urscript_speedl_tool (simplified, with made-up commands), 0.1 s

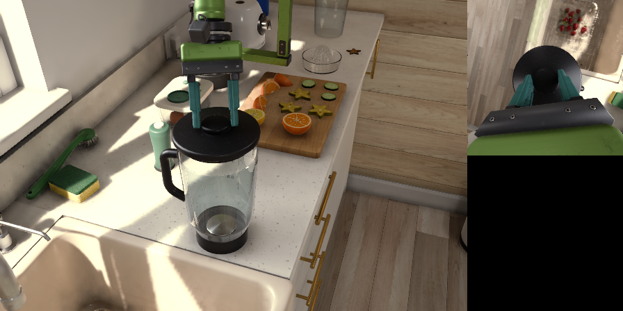R -40 419 657, 3 88 -47, -100 0 -6, 50. Camera 689, -1 60 80, 100 2 0

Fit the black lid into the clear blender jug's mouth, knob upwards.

speedl(in_tool([-0.027, 0.008, 0.050, 0.00, 0.00, 0.00]), a=5)
rq_move(146)
